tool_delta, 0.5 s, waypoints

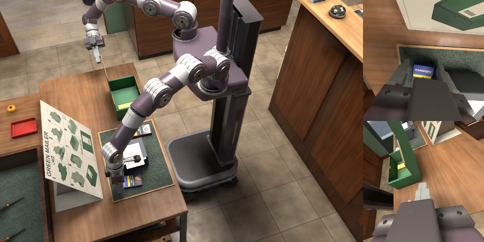R -431 1138 1320, 22 56 -80, -98 13 -18, 0. L -255 1234 666, -1 100 0, -19 0 98, 71. Base. Camera 1270, 0 78 63, 100 0 0

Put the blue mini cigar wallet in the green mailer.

R500500500500500500500 L500501516500500500500 B500501500
